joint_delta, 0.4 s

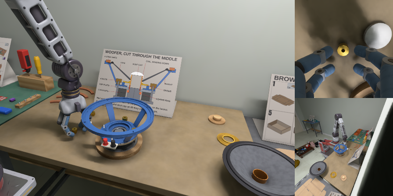R joints 20 16 140 0 25 11, 632 -117 30, -1 0 -100, 86 -51 -1, 35, tips 19 -25 146, 18 25 146, -18 25 147, -18 -25 147. Torso joints 330. Base. Camera 108 -533 488, 87 21 -45, 26 -96 5

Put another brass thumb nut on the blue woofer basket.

R500512503501484499500t500500500i500501500m500500500r500500500
